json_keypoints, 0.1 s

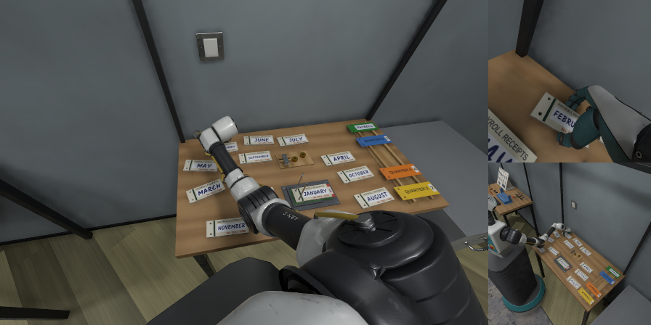R 644 -335 15, 1 0 -100, 92 -39 1, 54, tips 14 10 124, 24 79 125, 7 79 125, -10 40 66, -21 39 60. Base. Head -34 49. Camera 82 -68 659, 52 -36 -78, -56 -83 1
{"arm": {"points": [642.9, -334.5, 134.5, 609.7, -320.4, 14.3, 677.5, -349.2, 14.8], "thumb": [14.5, 10.3, 124.4], "index": [24.2, 78.7, 125.4], "middle": [6.6, 79.1, 125.4], "ring": [-9.7, 39.8, 66.1], "little": [-21.1, 39.4, 59.5]}, "base": [0.0, 0.0, 0.000], "head": [-0.598, 0.849]}

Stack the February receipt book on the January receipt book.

{"arm": {"points": [642.7, -334.7, 132.2, 616.3, -323.6, 12.1, 669.7, -346.3, 12.3], "thumb": [15.5, 19.2, 123.4], "index": [24.0, 77.2, 125.3], "middle": [6.6, 77.1, 124.4], "ring": [-9.7, 39.8, 63.1], "little": [-21.1, 39.4, 57.5]}, "head": [-0.597, 0.849]}
